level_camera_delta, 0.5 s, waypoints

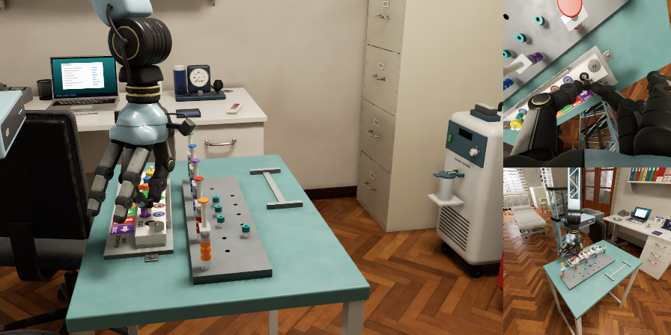R -198 369 881, -3 100 -6, -47 -6 -88, 12, tips 0 -19 176, 30 109 169, 0 16 178, -30 108 169. Camera 466, 0 34 94, 100 1 0

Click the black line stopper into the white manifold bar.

R498514501500504500488t500504499i500500500m500494498r500500500
